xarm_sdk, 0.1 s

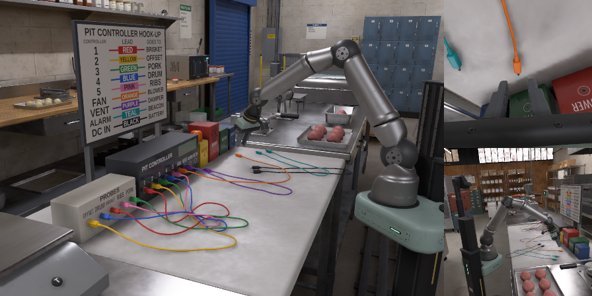R 368 -524 64, 13 -40 -91, 95 31 0, 27. Camera 1083 930 478, -38 -89 -26, -92 39 1
arm.set_servo_cartesian([368.1, -524.4, 64.4, -179.9, 25.0, 108.1])
arm.set_gripper_position(207)

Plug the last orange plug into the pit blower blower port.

arm.set_servo_cartesian([368.4, -525.1, 58.4, -179.9, 25.0, 108.1])
